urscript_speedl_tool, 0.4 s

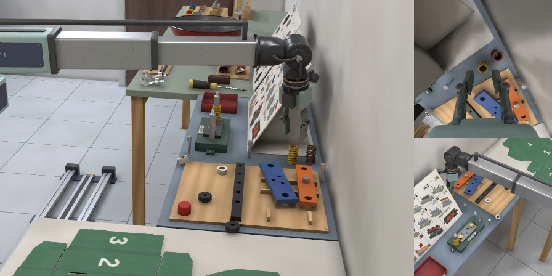R 257 591 1453, 10 98 14, 82 0 -58, 39. Camera 1487, 2 39 92, 100 -4 0

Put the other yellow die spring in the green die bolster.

speedl(in_tool([-0.001, 0.001, 0.010, 0.00, 0.00, 0.00]), a=5)
rq_move(152)
